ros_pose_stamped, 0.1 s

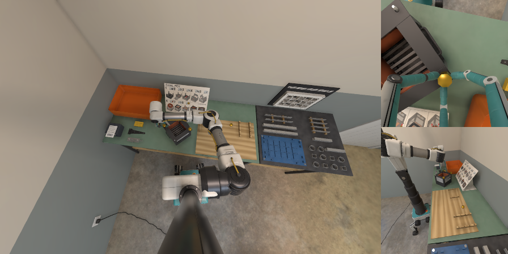R 495 196 953, 0 0 -100, 51 86 0, 24, tips 0 -18 198, 16 12 200, -16 7 199. Base. Camera 38 -6 1974, 38 -2 -92, -7 -100 0
pose: {position: {x: 0.4953, y: 0.1956, z: 0.9528}, orientation: {x: -0.267, y: -0.964, z: 0.001, w: 0.001}}
gripper: {position: 0.0241}
thumb: {thumb_x: 0.0000, thumb_y: -0.0184, thumb_z: 0.1985}
index: {index_x: 0.0157, index_y: 0.0117, index_z: 0.1996}
middle: {middle_x: -0.0158, middle_y: 0.0072, middle_z: 0.1993}
base: {forward: 0.0000, left: 0.0000, turn_left: 0.000}

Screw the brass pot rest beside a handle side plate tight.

pose: {position: {x: 0.4926, y: 0.1973, z: 0.9536}, orientation: {x: -0.573, y: -0.819, z: 0.000, w: 0.001}}
gripper: {position: 0.0096}
thumb: {thumb_x: 0.0000, thumb_y: -0.0077, thumb_z: 0.1955}
index: {index_x: 0.0007, index_y: 0.0017, index_z: 0.1942}
middle: {middle_x: 0.0012, middle_y: -0.0001, middle_z: 0.1933}
base: {forward: 0.0000, left: -0.0001, turn_left: 0.000}
